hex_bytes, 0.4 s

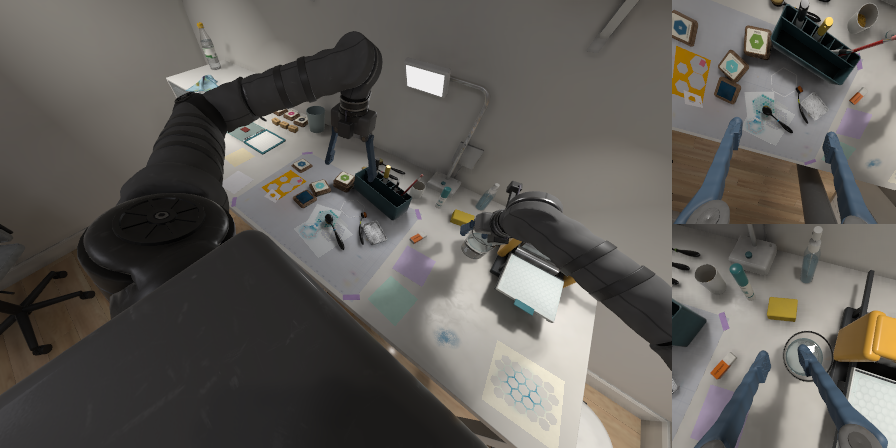R 420 554 387, 17 87 47, 97 -6 -23, 44. L 40 411 508, 0 100 0, 85 0 -52, 124. Camera 658, 0 80 60, 100 0 0

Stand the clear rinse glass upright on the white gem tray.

7BF7FD86C800800800BE7800800800800800800000
